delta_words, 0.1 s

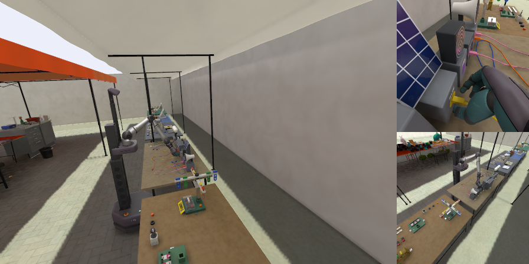R -287 825 1916, 54 83 13, 24 0 -97, 16, tips 15 25 124, 15 68 125, 6 44 73, -10 40 63, -21 39 58. Base. Camera 882, -1 27 96, 100 5 0

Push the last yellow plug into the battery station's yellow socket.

R left 17 up 21 away 1 tipaway 0t500500500i500500500m500500500r500500501l500500501 B500500500
